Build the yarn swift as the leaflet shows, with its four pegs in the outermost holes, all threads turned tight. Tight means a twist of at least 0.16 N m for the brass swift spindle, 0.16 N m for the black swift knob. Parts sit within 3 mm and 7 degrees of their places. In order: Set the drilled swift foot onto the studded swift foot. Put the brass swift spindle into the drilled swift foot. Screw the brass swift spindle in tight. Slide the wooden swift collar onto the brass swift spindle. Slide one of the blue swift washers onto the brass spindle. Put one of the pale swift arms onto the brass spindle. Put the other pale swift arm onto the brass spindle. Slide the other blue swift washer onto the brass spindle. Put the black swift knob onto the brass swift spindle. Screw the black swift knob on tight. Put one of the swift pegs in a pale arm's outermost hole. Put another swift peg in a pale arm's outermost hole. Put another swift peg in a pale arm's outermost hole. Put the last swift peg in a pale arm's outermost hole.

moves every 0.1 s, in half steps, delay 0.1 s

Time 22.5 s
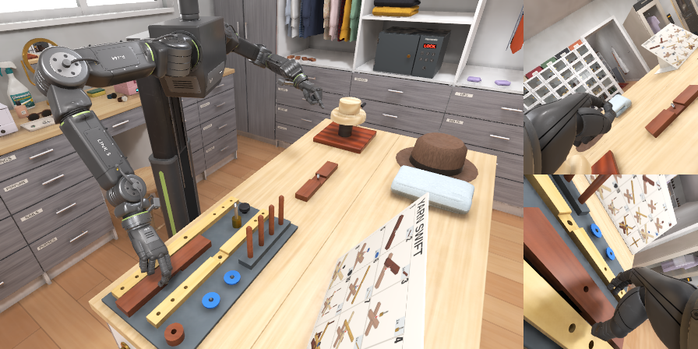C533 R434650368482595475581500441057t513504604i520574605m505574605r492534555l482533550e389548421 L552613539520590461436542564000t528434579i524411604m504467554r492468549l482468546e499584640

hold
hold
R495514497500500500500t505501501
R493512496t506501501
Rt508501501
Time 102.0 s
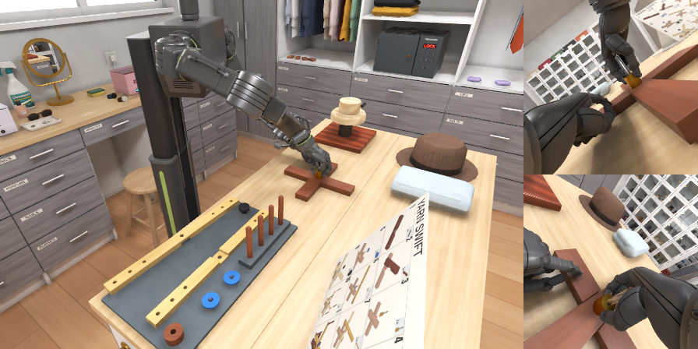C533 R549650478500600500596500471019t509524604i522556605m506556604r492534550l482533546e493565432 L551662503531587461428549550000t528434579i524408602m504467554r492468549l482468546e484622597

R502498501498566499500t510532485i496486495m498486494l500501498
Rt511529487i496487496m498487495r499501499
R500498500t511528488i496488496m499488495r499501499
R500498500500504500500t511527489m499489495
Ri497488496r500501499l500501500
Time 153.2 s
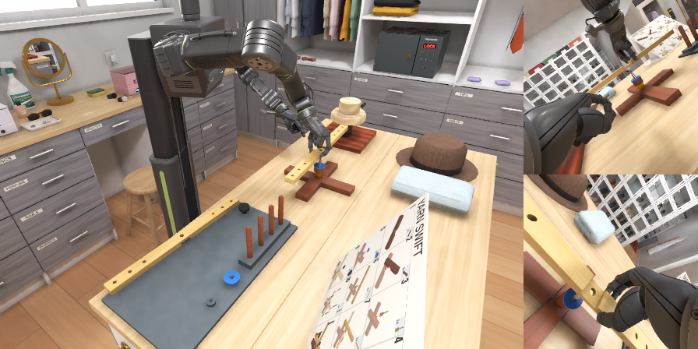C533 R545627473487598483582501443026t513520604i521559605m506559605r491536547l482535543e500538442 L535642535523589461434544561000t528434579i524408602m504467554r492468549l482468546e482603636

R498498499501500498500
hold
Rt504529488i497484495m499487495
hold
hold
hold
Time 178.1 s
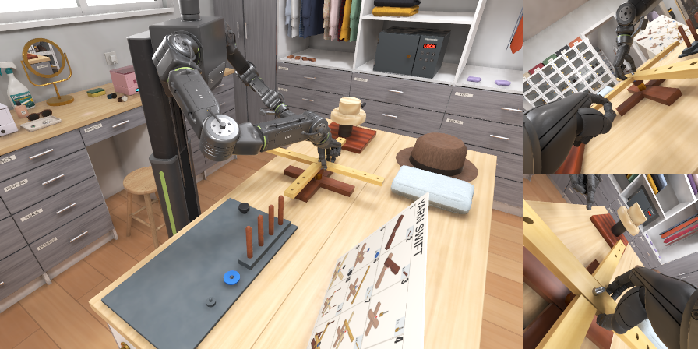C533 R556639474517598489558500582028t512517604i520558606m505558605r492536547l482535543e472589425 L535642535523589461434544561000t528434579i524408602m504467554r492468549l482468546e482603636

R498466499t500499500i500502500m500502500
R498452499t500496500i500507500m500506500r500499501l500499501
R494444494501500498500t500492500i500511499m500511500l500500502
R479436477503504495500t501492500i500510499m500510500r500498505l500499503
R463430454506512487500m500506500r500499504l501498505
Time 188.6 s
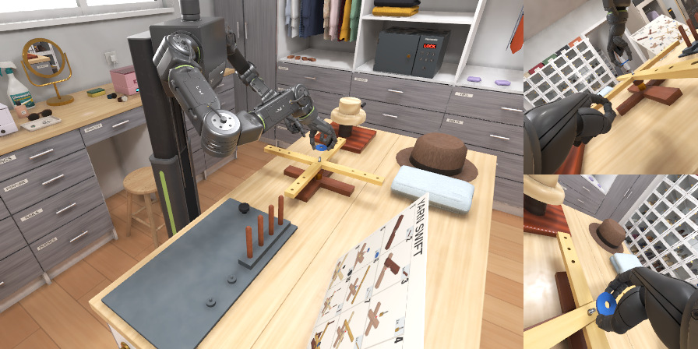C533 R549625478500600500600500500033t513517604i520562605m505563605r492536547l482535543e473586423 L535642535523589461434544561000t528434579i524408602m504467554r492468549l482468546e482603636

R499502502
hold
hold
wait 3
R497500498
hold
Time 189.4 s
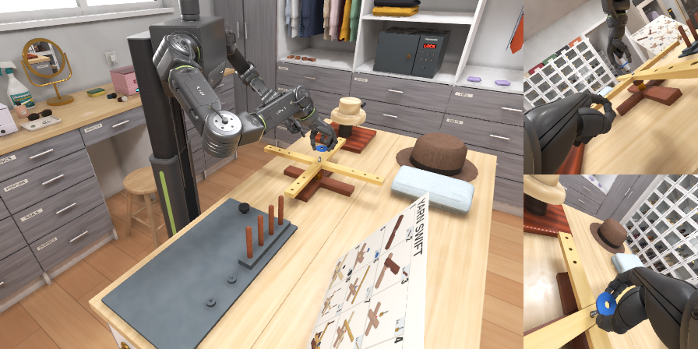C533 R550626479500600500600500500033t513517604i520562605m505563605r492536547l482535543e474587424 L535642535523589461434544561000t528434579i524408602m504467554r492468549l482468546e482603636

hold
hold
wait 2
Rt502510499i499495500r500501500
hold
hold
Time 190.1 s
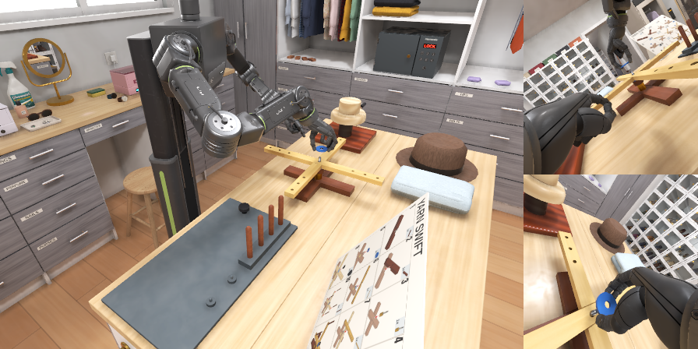C533 R550626479500600500600500500033t514517604i520562605m505562605r492536547l482535543e473587424 L535642535523589461434544561000t528434579i524408602m504467554r492468549l482468546e482603636

Rt500509498i499496499m500496499
Rt500506499i499497499m500497499
R497500501497500501500t499503500i499499500m500498500r500499501l500500501
R496506499496500502500i500499500m500499500r500499503l501499502
R493514500496500502500t499505499i500498500m500498500
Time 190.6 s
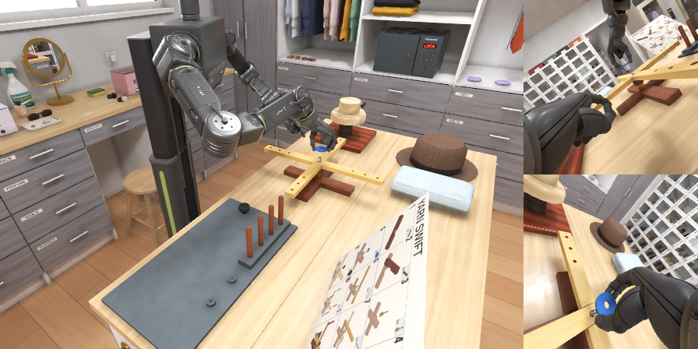C533 R550627478500600500600500500035t514516605i519563605m505562605r492536547l482535543e473587424 L535642535523589461434544561000t528434579i524408602m504467554r492468549l482468546e482603636

R493522500496500502500t500505499e501502503
R493528500t500504499l500500501e499504502
R496526499t500502500i500499500r500499501l500500502
R497522501t500504499i500498499
R498516499t500506499m500497499l500500501
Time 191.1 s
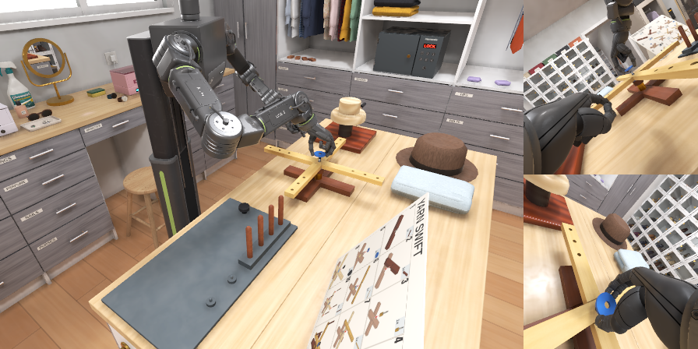C533 R549631478498600497600502500035t513516604i520563605m505563605r492535550l482534545e473587425 L535642535523589461434544561000t528434579i524408602m504467554r492468549l482468546e482603636

R498514499l500500499
R498514499t500509499i499496500m500496499r500501499
R497514501t500511498i499495500m500494498r500501498l500500498
R499512502t500511498
R499508502i500494499r500500498l500501498
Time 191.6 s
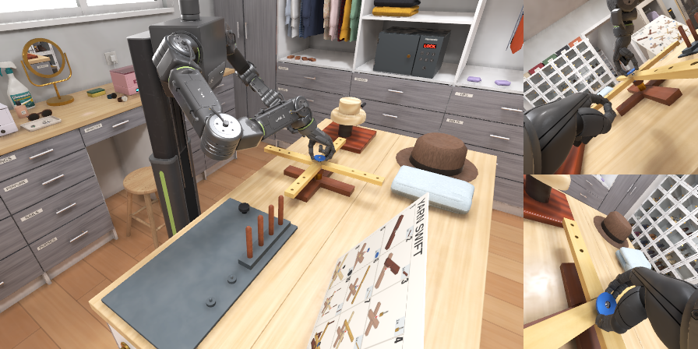C533 R549635478498600498600502500033t513517604i520562605m505563605r492535550l482534545e473589425 L535642535523589461434544561000t528434579i524408602m504467554r492468549l482468546e482603636

R497504501t500509499i500496499m500495499r499501498
Rt500507499m500496499
R496500499t500506499i499498499r499500500
R498500499t500505499i499499500m500497499r500499502l501500501
Rt500504499l501499502
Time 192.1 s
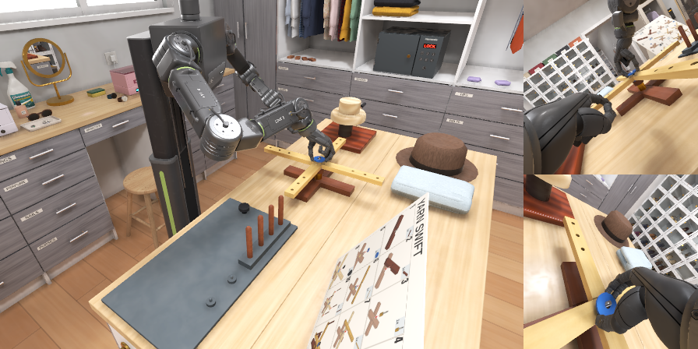C533 R549636478498600497600502500034t513516604i520562605m505562605r491536548l482535543e473589425 L535642535523589461434544561000t528434579i524408602m504467554r492468549l482468546e482603636

R500500500t500507499i500497500
R499500502t500510498i500495499m500495499
Rt501513498i500494499m500494499r500501499l500501499
R497500501t501512498r500501498
Ri499496500
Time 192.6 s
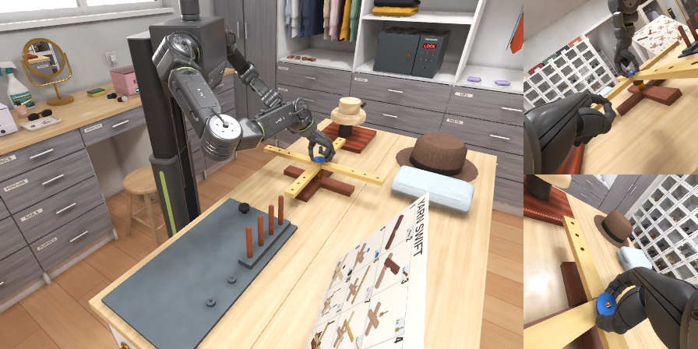C533 R549636478498600497600502500033t513516604i520562605m505562605r491535549l482534544e473589426 L535642535523589461434544561000t528434579i524408602m504467554r492468549l482468546e482603636

Rt500509499m500495499l500500499
Rt500507499i499497500m500496499
Rt500505499i500498499m500497499
Rt500503500i500499500r500499502l501499501
Rm500498500r500499503l501499502
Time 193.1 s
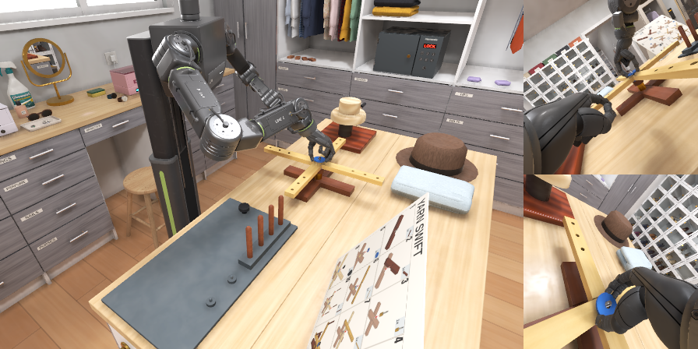C533 R549636478498600498600502500034t513516604i520562605m505562605r491536548l482535543e473589426 L535642535523589461434544561000t528434579i524408602m504467554r492468549l482468546e482603636

R499500502t500505499m500497499r500499503l501499503
Rt500507499i500498500l500500502
Rt500505499m500497499
Rt500504500i500499500m500498500
hold
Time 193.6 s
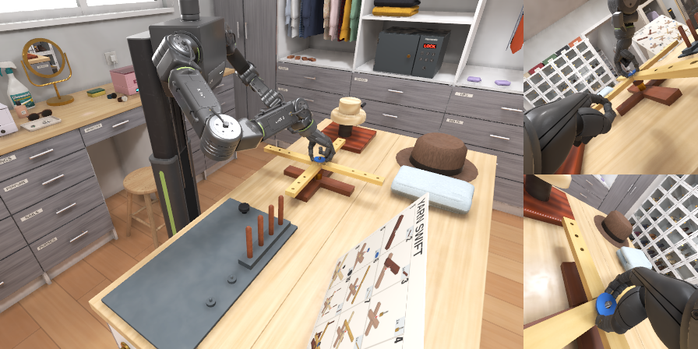C533 R549636478498600498600502500034t513516604i520562605m505562605r492535551l482534546e473590426 L535642535523589461434544561000t528434579i524408602m504467554r492468549l482468546e482603636

Rr500500501
Rt500501500i499500500m500499500l500500501
Rr500500502l500499502
Ri500500499l500500501
Rt500501500i501500500r500500499
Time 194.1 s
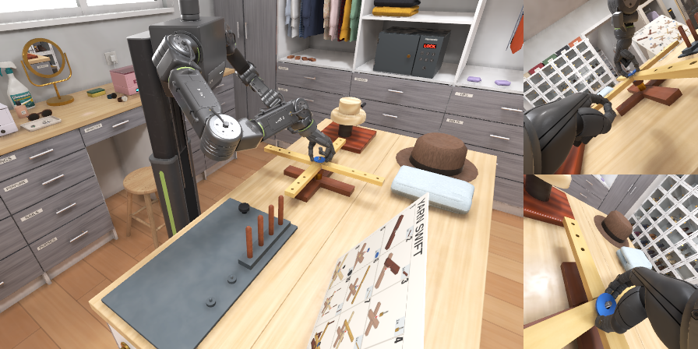C533 R549636478498600498600502500035t513515605i519562605m505563606r492535552l482533547e473590426 L535642535523589461434544561000t528434579i524408602m504467554r492468549l482468546e482603636

R497496501t500501500m500501500l500500499
R497488501t500499500i500501500m500502500r500500499l500500499
R497476501t500498500i500502500m500503500
R499470502t500497500i500503500m500503500
R498470499t500494500i500506500m500506500
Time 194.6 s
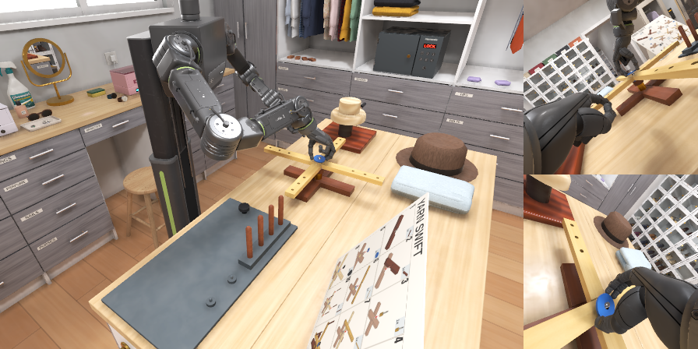C533 R549634479498600498600502500038t513513605i520564605m505565605r492535551l481534547e473589425 L535642535523589461434544561000t528434579i524408602m504467554r492468549l482468546e482603636

R498480499i500507500m500506500r500500502l501500501
Rm500504500
hold
Rr500500502l500500501
Rl500500501
R496498499r500499502l500499502
R484490492499500497500t500504499i499497500m500498499r500499501
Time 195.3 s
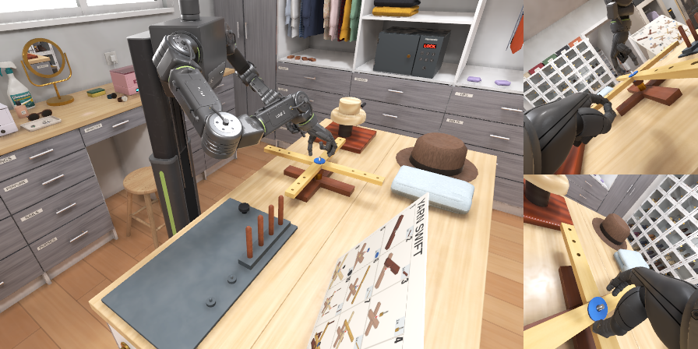C533 R549631478498600498600502500050t513508605i520571605m505570605r492534554l482533548e473588425 L535642535523589461434544561000t528434579i524408602m504467554r492468549l482468546e482603636

R467484481500500493500t500501500i500499500m500499500
R445486464499496483500t500502500i500497500m500498500
R425492451499492473500t500499500i500501500m500500501
R412500445497490465500
R408506444494488462500i500501500m500501500
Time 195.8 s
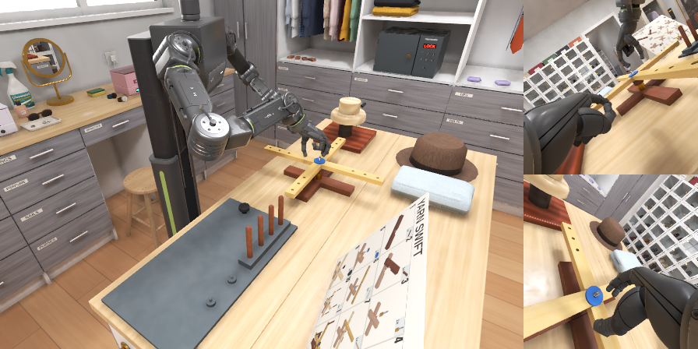C533 R542629473507600497600493502046t513510605i520569605m505569605r492533555l482532550e463585418 L535642535523589461434544561000t528434579i524408602m504467554r492468549l482468546e482603636

R403510441491486470500
R398514437489486483500
R394518433489486498500
R393522430490486508500
R394524428491484513500
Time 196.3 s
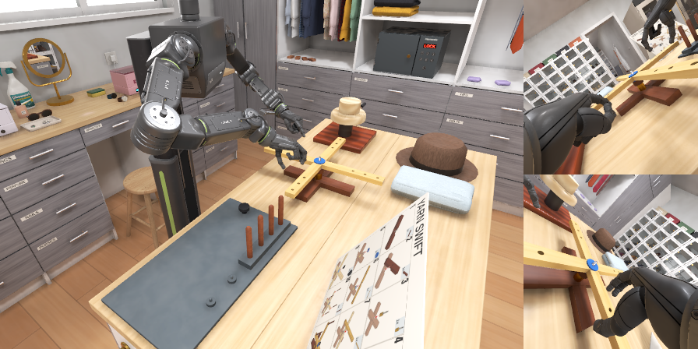C533 R524631461526596493596475512048t513509604i520570605m505570605r492533555l482532550e437573408 L534642535523589461434544561000t528434579i524408602m504467554r492468549l482468546e482603636

R396524429494484520500
R399526431501484527500
R401530432507486533500
R407534434511488531500
R415538437512490525500
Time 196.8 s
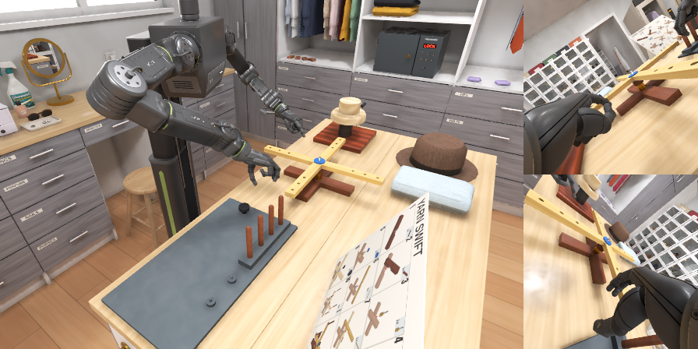C533 R499637444512599493596490525048t513509604i520570605m505570605r492533555l482532550e424550406 L534642535523589461434544561000t528434579i524408602m504467554r492468549l482468546e482603636

R435538453511494517500
R456534469506496509500
R477524487
hold
R494502501499500502500
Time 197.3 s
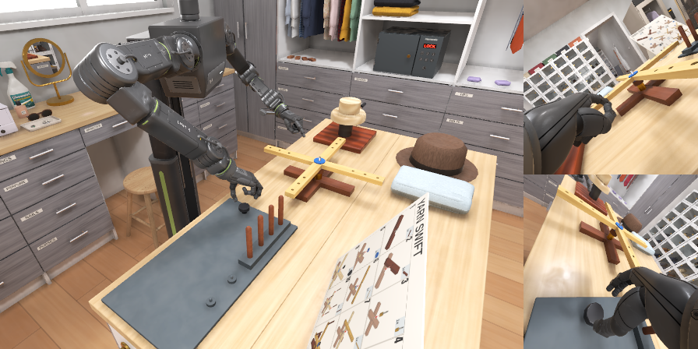C533 R486645435500600500596500529048t513509604i520570605m505570605r492533555l482532550e421544407 L535642535523589461434544561000t528434579i524408602m504467554r492468549l482468546e482603636

hold
hold
hold
R499500502
hold
R499510502
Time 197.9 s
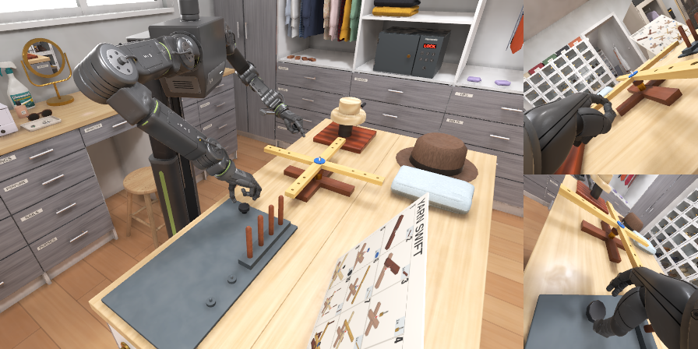C533 R485645435500600500596500530048t513509604i520570605m505570605r492533555l482532550e421544407 L535642535523589461434544561000t528434579i524408602m504467554r492468549l482468546e482603636

R499526502
R499540502
R498542503
R498532503
hold
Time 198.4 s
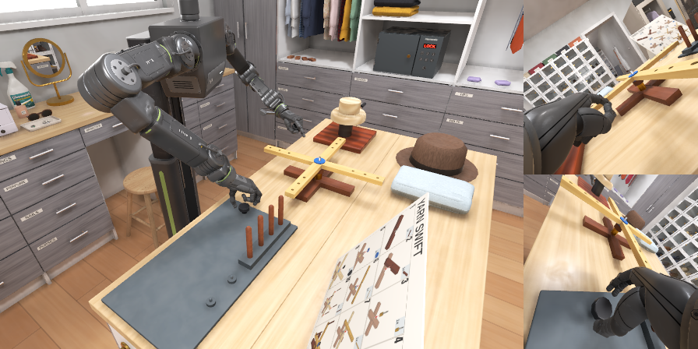C533 R485651435500600500596500529048t513509604i520570605m505570605r492533555l482532550e422549406 L535642535523589461434544561000t528434579i524408602m504467554r492468549l482468546e482603636

hold
hold
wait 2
Rt500503500i500497500m500497500
Rt500509500i500491500m500491500
Rt500512500i500488500m500488500
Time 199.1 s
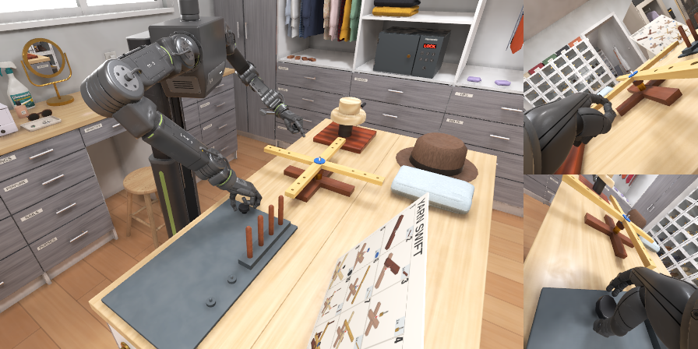C533 R485653435500600500596500529046t513510604i520568605m505569605r492533555l482532550e422551406 L535642535523589461434544561000t528434579i524408602m504467554r492468549l482468546e482603636

Rt500502500i500499500m500499500
Rt500507499i499497500m500497499r500500499l500501499
Rt501510498i499497499m500496498r500500497l501500498
R497498501t501513497i499493499m500493498 L498500499
R497488501l501500498 L502512482500504500500
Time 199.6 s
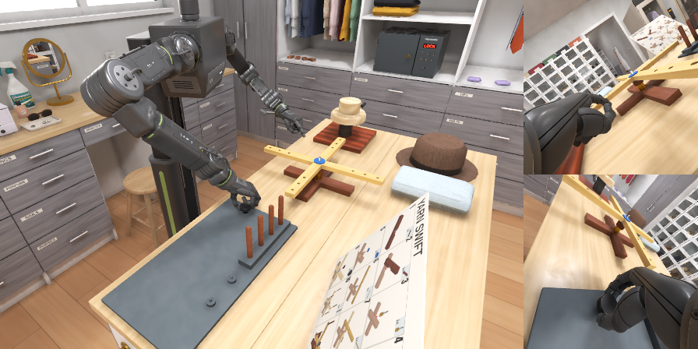C533 R485653435500600500596500529030t513519604i520561605m505562605r492533554l482533548e422551406 L535642535523589461434544561000t528434579i524408602m504467554r492468549l482468546e482603636

R499476502i500494499m500493499r500500498l501500498 L508524462498506499500
R507460507499496497500t500510498r500500498 L513540439497510498500
R516448513496492495500m500493498r500500498l500500498 L518548426497512498500
R533440526492484490500r500500498l500500498 L521552421497514498500
R547438538488476485500 L527550422498512496500
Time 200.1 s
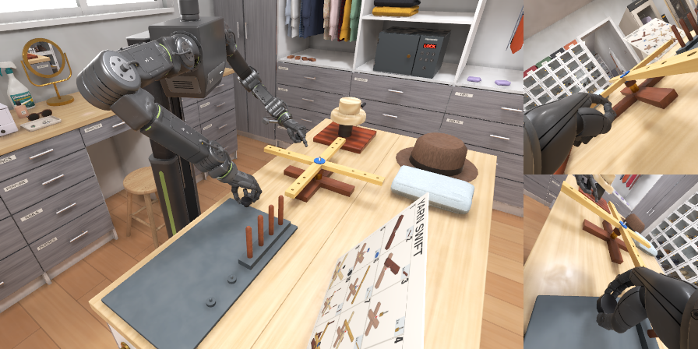C533 R487646436501600498595499532029t513519604i520560605m506561605r492533551l483533546e422547406 L537649524521588458438545564000t528434579i524408602m504467554r492468549l482468546e486608628

R556442546484470480500t501511498r500500498l500501498 L532540433498510496500
R561450550484466477500 L536532445
R567456551487464480500 L542524458
R574458556490462482500 L545520465
R580460557493460486500i499496499r500501499l500501499 L539516473
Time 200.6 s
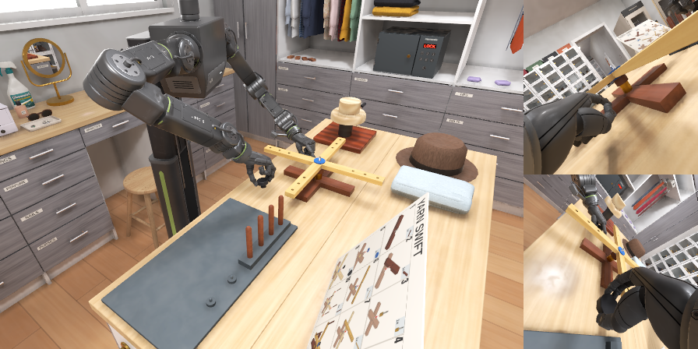C533 R499636445515598490585492552029t513519604i520560605m506561605r492533549l482534543e425547406 L544657511520587456442547567000t528434579i524408602m504467554r492468549l482468546e493613613

R585460560493458488500e523598501 L530514479
R585462563494456491500e538612508 L519512489
R588462567496454492500e557616516 L512514493
R586468569496452495500r499501500 L507514497
R588470567496454499500 L507514497
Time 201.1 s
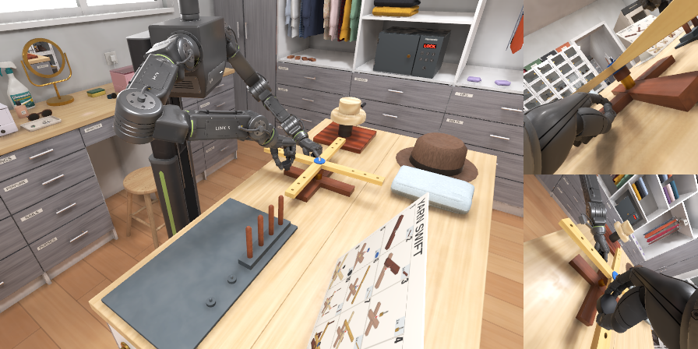C533 R518628457525596491565490575029t513519604i520560605m506561605r492534548l482535543e432567406 L550661506520587456442547567000t528434579i524408602m504467554r492468549l482468546e497613606

R586474562496458509500 L504512501
R581478555498462518500
R574482551500466526500t500512497r500501499
R567486547501470532500 Li498505502
R569490548501474532500e627512562 L500504500
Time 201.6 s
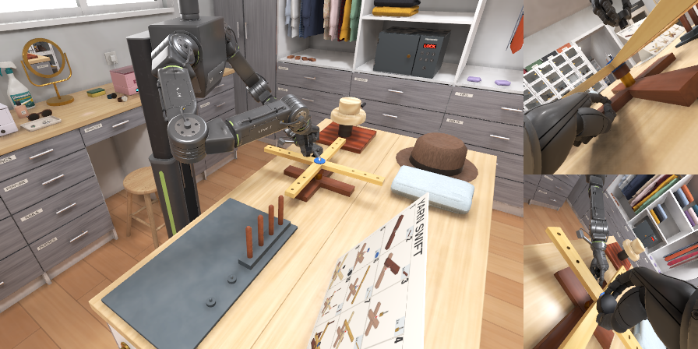C533 R537623470516599498538496593029t513519604i520560605m506561605r491535547l482535543e455585415 L551662506521587455443548566000t528434579i526404600m504467554r492468549l482468546e497614605

R569496548501478527500e619492559 Li497506502
R557504540500486519500e592484546 Li497506502
R537512527499492509500e557486530
R517512514
hold
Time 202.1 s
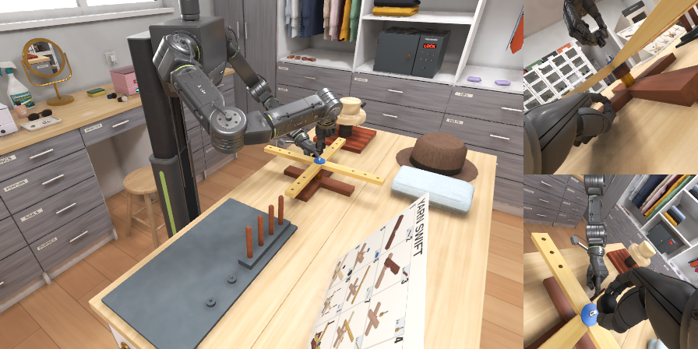C533 R549624479500600499526501597029t513519604i520560605m506561605r491536547l482535542e478585426 L552662506521587455443548566000t528434579i525405600m504467554r492468549l482468546e497614605

hold
Li497506503
hold
Li497507503
Li497509503
hold
Li496510504
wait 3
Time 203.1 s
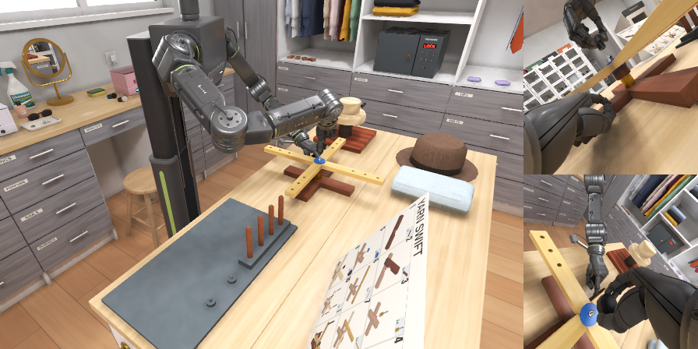C533 R549624479500600499526501597029t513519604i520560605m506561605r491536547l482535542e479585427 L551662506521587455443549566000t528434579i524406602m504467554r492468549l482468546e497614605

Li497510503
R502500501
Li497511503
Li497510503
Li497511503
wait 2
R497504498
R494510494e497492493
R494516494e497490491 Li497511504
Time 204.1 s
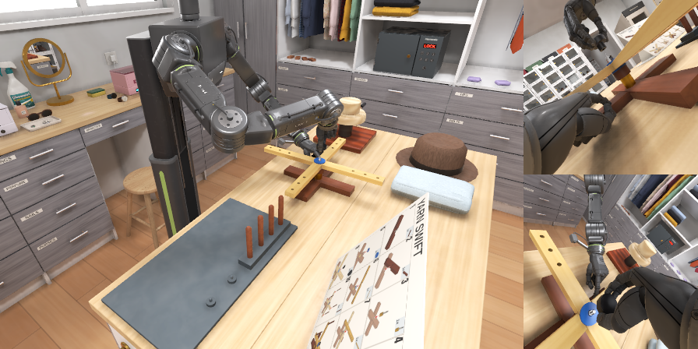C533 R549625479500600499526501597029t513519604i520560605m506561605r491536547l482535542e479585427 L552662506521587455443549566000t528434579i524407601m504467554r492468549l482468546e497614605

R496516495e500490493
R497516498 Li497512504
R500512500
R500510500
R501506503
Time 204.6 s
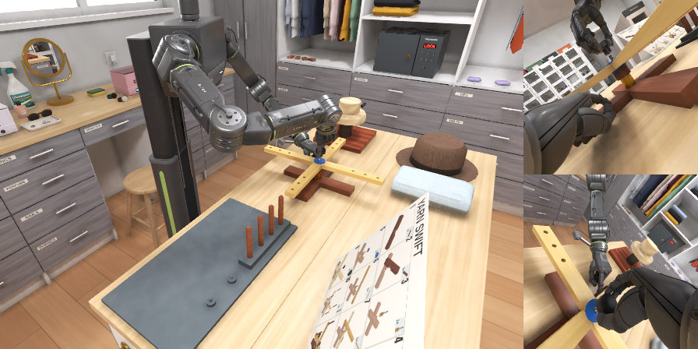C533 R549628478500600499526500597029t513519604i520560605m506561605r491536547l482535542e478584426 L551662506521587454443549566000t528434579i524407602m504467554r492468549l482468546e497614605

R501504503
R501504503
R501504503
hold
R499502502 Li497513503
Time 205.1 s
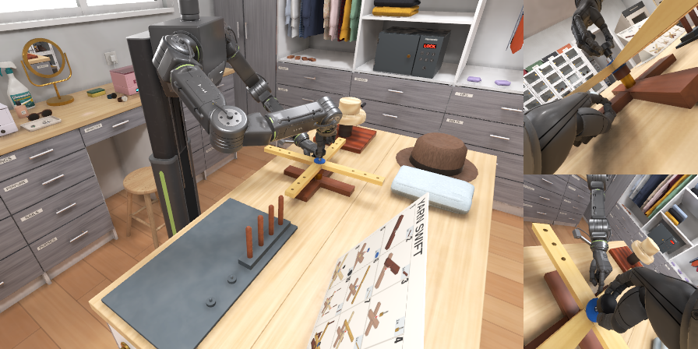C533 R549629478500600499526500597029t513519604i520560605m506561605r491536547l482535542e478584426 L551662506521587454443549566000t528434579i524407602m504467554r492468549l482468546e497614605

R499504502
hold
R500502500
hold
Li497513504
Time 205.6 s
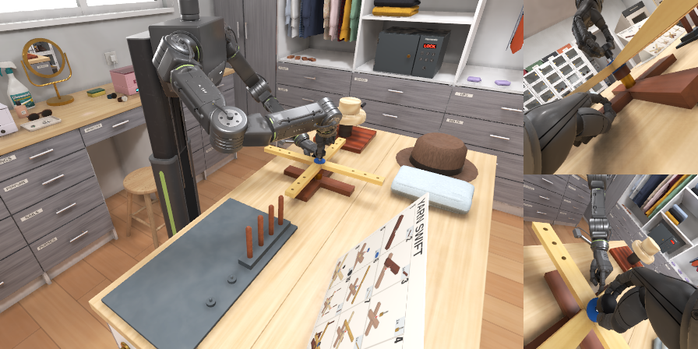C533 R549630478500600499526500597029t513519604i520561605m506561605r491536547l482535542e478584426 L552662506521587454443549566000t528434579i524408602m504467554r492468549l482468546e497614605

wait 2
R499502502
R499504502
R499506502
R500506500
hold
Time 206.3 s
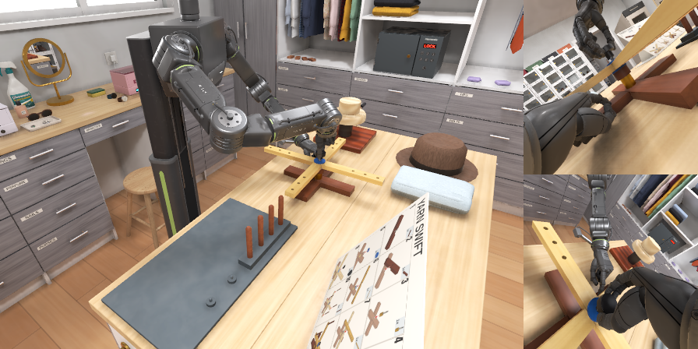C533 R549631478500600499526500597029t513519604i520561605m506561605r491536547l482535542e478585426 L552662506521587454443549566000t528434579i524407602m504467554r492468549l482468546e497614605

R499502502499504502500
R499500502500518500500t499510498i500495499r500501500
R499500502500538500500
R497500501500570500500
R497498501500600500500 Li497514504
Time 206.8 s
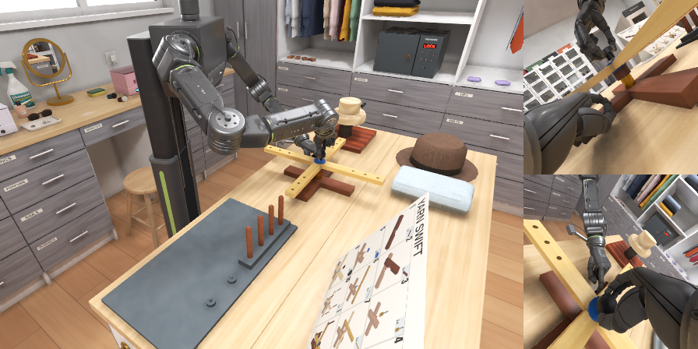C533 R549631478500600499539501592029t512519604i520561605m506562605r492536547l482535542e477585426 L552662506521586454443549566000t528434579i524407602m504467554r492468549l482468546e497614605

R499498502500620500500
R501498503501628498500t502510498
R501498503501630498500
R501498503502626497500
R502498501499610497500e517540540
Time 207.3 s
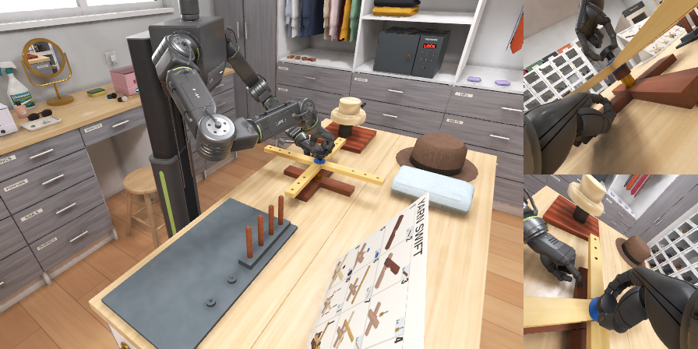C533 R549632479498600499596502529029t512520604i521561605m506562605r492536547l482535542e470588423 L552662506521587454443549566000t528434579i524407602m504467554r492468549l482468546e497614605

R501498503499590497500e532512531
R501498506498574499500e561450509 Li496514504
R500498507500568500500e594374495
R499500504500570500500e619320509
R498500499499574502500t505510498m499492498e620304536
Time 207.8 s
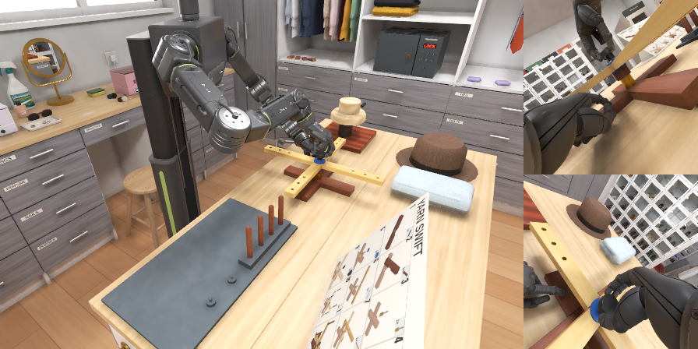C533 R549632480500600501594500466029t510520604i520560605m506563605r492536547l482535542e479585427 L552662505521586454443549566000t528434579i524408602m504467554r492468549l482468546e497614605

R497500493498578503500e608326569
R498500492498592503500e598348603 Le507498497
R500500493498608503500t503508498m500489497e587372629
R500498493496622502500e574404642 Li497514503
R499498494496630502500t499508498i499494499m500491498e556436637 Li497514503
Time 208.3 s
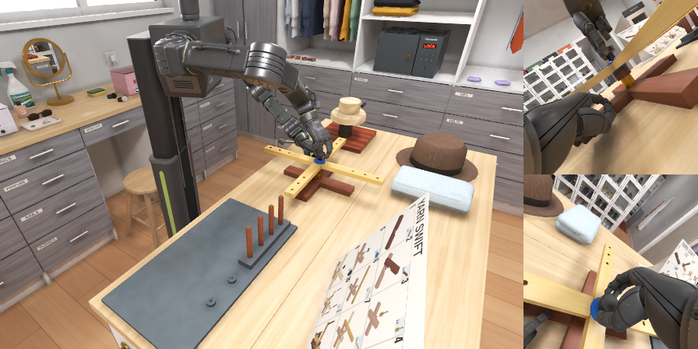C533 R550632479500600501553501415028t515520604i521560605m505562605r492536547l482535542e502549442 L552662506521586454443549566000t528434579i524408602m504467554r492468549l482468546e497614605

R498498499497626501500e537460618
R498498499500614500500t497511498i499496500m499494499e528480602
R497498501500582500500e516490570
R499498502500546500500
R496500502 Li496514504
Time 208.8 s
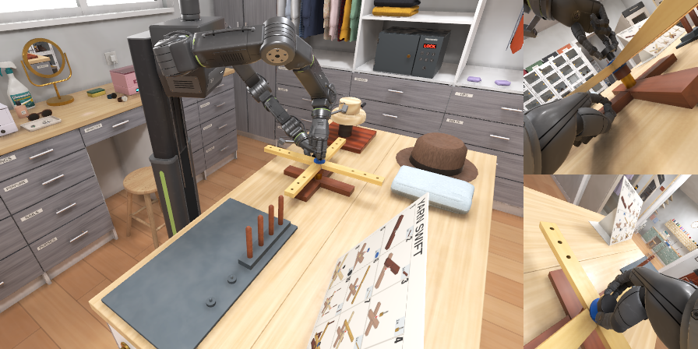C533 R550631478500600500475500403028t515519604i520559605m505561605r492536547l482535542e510540466 L552662506521586454443549566000t528434579i525408602m504467554r492468549l482468546e497614605

hold
Li496514504
Rt498509498i499497499m500494498
R494500501502486501500t499504499i500499499m500497499
R494500501502468501500t500499500i500501500m500501500
R496502499502436501500 Li496514504
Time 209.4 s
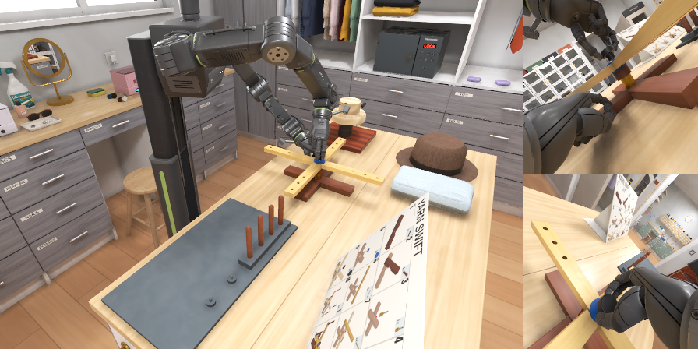C533 R550631478500600499474500403029t515519604i520560605m505562605r492536547l482535542e511539468 L552662506521586454443549566000t528434579i524408602m504467554r492468549l482468546e497614605

R496502499501404503500t499498500i500502500m500502500e488480461
R496502499501380503500t499498500i500502500m500503500e478494424
R496500499500370500500t499497500i500504500m500504500e471498406
R496500502503366499500t498496500i500505500r500498502l500499501e460510390
R495500504503364499500t497496500r500499502l500499504e444528370
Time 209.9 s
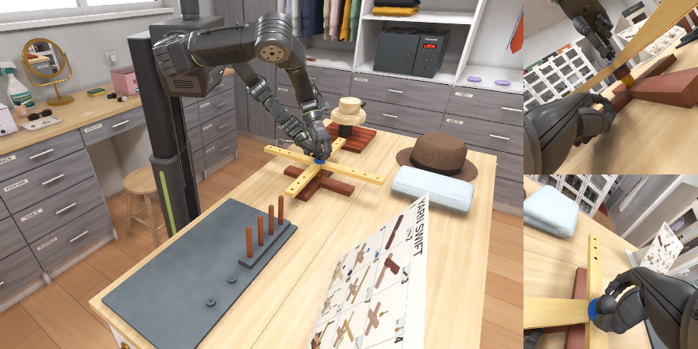C533 R550632478499600499546500411038t515514604i520563605m505566605r492536547l482535542e507536457 L552662506521587454443549566000t528434579i524407602m504467554r492468549l482468546e497614605

R495500504503364499500r500498505e427550356
R496498502501366498500t499499500r500499503l501499505e415566360
R497498501502366497500e408568377
R498496499502366497500r500499503l501499503e415550404
R499496497502372497500e435534436
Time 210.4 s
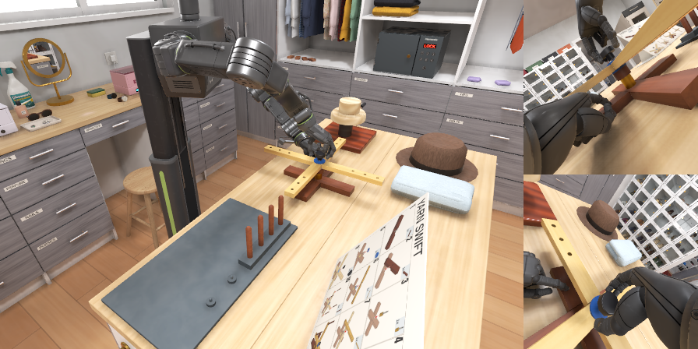C533 R549632479498600500599502490043t513511604i520567605m505567605r492534552l482533548e493545431 L551662506521586454443549566000t528434579i524408602m504467554r492468549l482468546e497614605

R501494498502382497500e461506465
R503494502503414495500m501500500r500500502l500500501e484494487
R506492502503450495500
R503496502
hold
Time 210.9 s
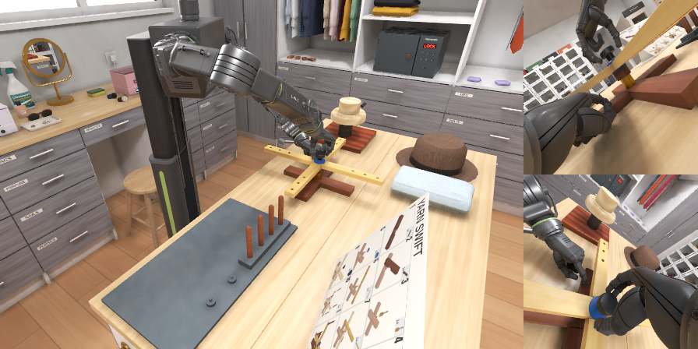C533 R549632478499600500584501554043t513511604i520567605m506567605r492533555l482532550e485548423 L551662506521586454443549566000t528434579i524408602m504467554r492468549l482468546e497614605

hold
Rt500501500i500499500m500499500 Li497514503
Rt500507500i500495500m500495500
Rt500510500
Rt500505500i500495500m500495500
Rt500504500i500495500m500495500
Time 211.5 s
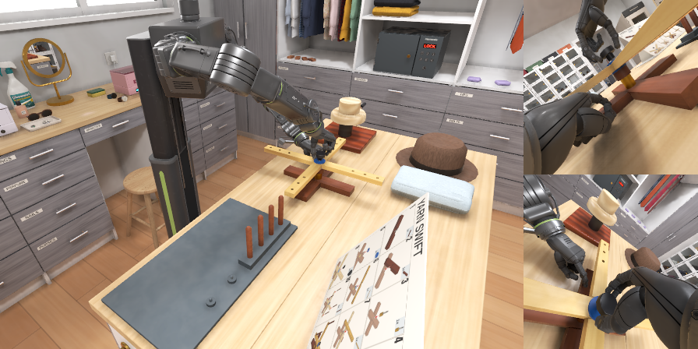C533 R549632478499600500584501555034t513516605i520563605m506563605r492533555l482532550e485547423 L552662505521586454443549566000t528434579i524408602m504467554r492468549l482468546e497614605

Ri499499500m500498500
Rt500508498i499497499m500497498r500501499l500501499
Rt501513497i499495499m499495498r500500497l501500498
Rt501514497i499494499m499494498 Li498514504
R499498502500512500500i499493499m500493498r500500498l501500498
R501498503500528500500r500500498l500500498
R501500503498560499500r500500498l500500498
